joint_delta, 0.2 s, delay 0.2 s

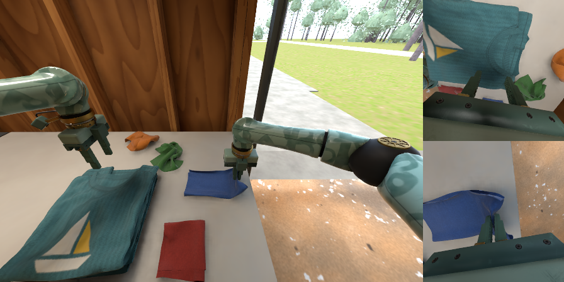R joints 97 20 -96 75 118 -97 -95, 575 -98 872, 1 2 -100, 0 -100 -2, 7. L joints 127 54 -115 93 138 -105 -21, 527 335 1010, 1 1 -100, 100 0 1, 52. Torso joints 268. Base. Head 0 36. Camera 184 0 1319, 81 0 -58, 0 -100 0

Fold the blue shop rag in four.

R505495499496506492505501 B500500500
